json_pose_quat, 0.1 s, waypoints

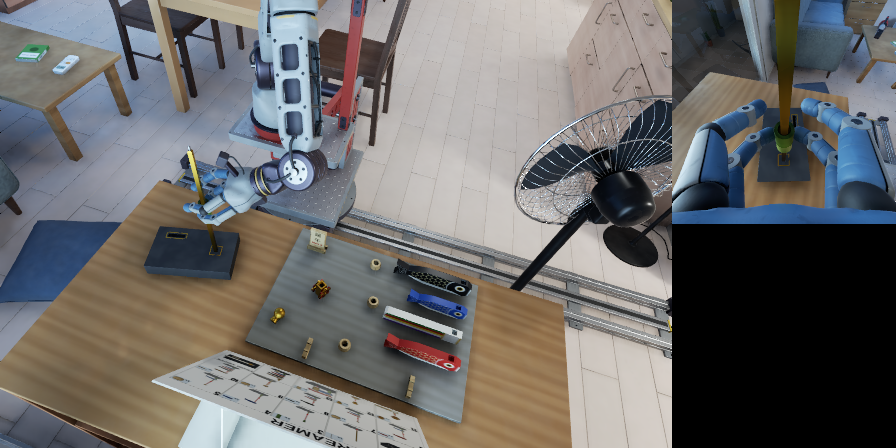R 784 20 213, 20 -83 -51, -97 -25 3, 38, tips 19 -27 147, 18 27 147, -18 17 145, -18 -18 145. Base. Camera 1245 403 854, -62 -12 -78, -30 95 9
{"arm": {"position": [0.784, 0.020, 0.213], "rotation": [0.311, 0.692, -0.526, 0.384], "gripper": 0.038, "thumb": [0.019, -0.027, 0.147], "index": [0.018, 0.027, 0.147], "middle": [-0.018, 0.017, 0.145], "ring": [-0.018, -0.018, 0.145]}, "base": [0.000, 0.000, 0.000]}

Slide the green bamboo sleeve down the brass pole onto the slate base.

{"arm": {"position": [0.784, 0.020, 0.108], "rotation": [0.306, 0.686, -0.528, 0.397], "gripper": 0.037, "middle": [-0.018, 0.012, 0.144], "ring": [-0.018, -0.013, 0.144]}}
